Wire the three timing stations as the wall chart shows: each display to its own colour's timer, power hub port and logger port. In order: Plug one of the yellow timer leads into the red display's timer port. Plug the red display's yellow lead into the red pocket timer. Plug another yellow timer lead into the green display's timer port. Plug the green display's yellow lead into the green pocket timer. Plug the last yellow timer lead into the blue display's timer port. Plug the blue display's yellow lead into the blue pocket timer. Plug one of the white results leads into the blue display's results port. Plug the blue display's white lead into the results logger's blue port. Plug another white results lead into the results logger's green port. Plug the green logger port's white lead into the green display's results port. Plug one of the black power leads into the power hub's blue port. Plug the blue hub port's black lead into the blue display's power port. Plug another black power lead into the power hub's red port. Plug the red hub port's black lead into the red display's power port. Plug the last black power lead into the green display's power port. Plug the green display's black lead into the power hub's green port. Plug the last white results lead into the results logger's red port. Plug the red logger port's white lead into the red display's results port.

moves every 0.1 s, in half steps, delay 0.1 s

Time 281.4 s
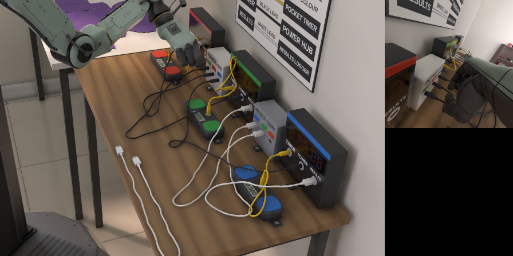C535 R510712636534594497546480414006t521538628i524574631m508552582r486550572e420683593

R478468449504476508500t501498500m500500505
R478464445504474508500m500500503r500499505
R478464445504472508500m500500502
R478462440505470510500
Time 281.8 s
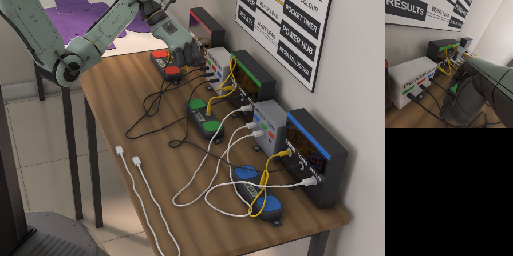C535 R505705625529596507563486424013t522534628i523579630m508552588r487549579e413689580

R476458433504466512500
R472458426504464512500
R470466416502462511500
R466478408502460511500
